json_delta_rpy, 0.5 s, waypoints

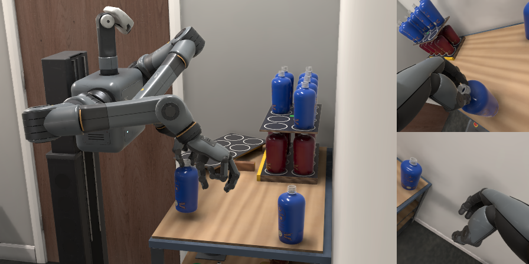R 518 -499 282, 0 0 -100, 100 0 0, 40, tips 17 18 124, 26 75 125, 6 75 124, -13 40 67. L 351 -147 204, 0 0 -100, -65 -76 0, 16, tips 17 -31 123, 25 -64 125, 6 -63 123, -14 -42 57. Base. Camera 760 -1728 803, -22 93 -29, 98 22 -3

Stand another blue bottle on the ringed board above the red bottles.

{"right": {"position": {"x": -0.3, "y": 0.3, "z": 0.3}, "thumb": {"thumb_x": 0.1, "thumb_y": -0.1, "thumb_z": 0.0}, "index": {"index_x": 0.1, "index_y": 0.2, "index_z": 0.0}, "middle": {"middle_x": 0.0, "middle_y": 0.3, "middle_z": 0.3}, "ring": {"ring_x": 0.0, "ring_y": -0.2, "ring_z": 0.5}}, "left": {"position": {"x": 84.3, "y": 137.5, "z": 104.6}, "rotation": {"roll": 0.0, "pitch": -0.1, "yaw": -11.7}, "grip": 0.01, "thumb": {"thumb_x": 3.2, "thumb_y": -23.1, "thumb_z": -8.2}, "index": {"index_x": -1.0, "index_y": 14.7, "index_z": -4.7}, "middle": {"middle_x": 0.0, "middle_y": 9.7, "middle_z": -4.1}, "ring": {"ring_x": 0.1, "ring_y": -0.1, "ring_z": 0.0}}, "base": {"forward": -0.1, "left": 0.0, "turn_left": 0.0}}
